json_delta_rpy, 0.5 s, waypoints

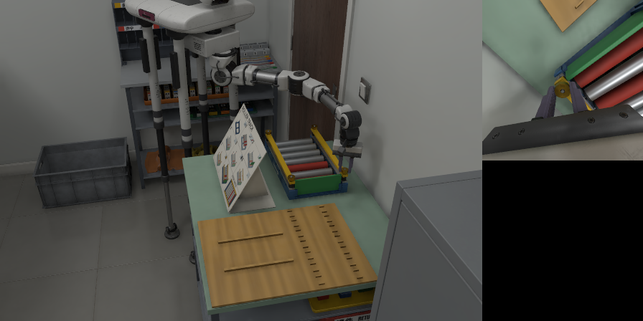R 919 60 109, 0 0 -100, -83 -55 0, 27. Base. Camera 1837 -1281 1169, -64 55 -54, 66 75 -2

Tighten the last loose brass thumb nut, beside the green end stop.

{"arm": {"rotation": {"roll": 0.0, "pitch": 0.1, "yaw": -5.1}, "grip": 0.36}, "base": {"forward": -0.2, "left": -0.2, "turn_left": 0.0}}
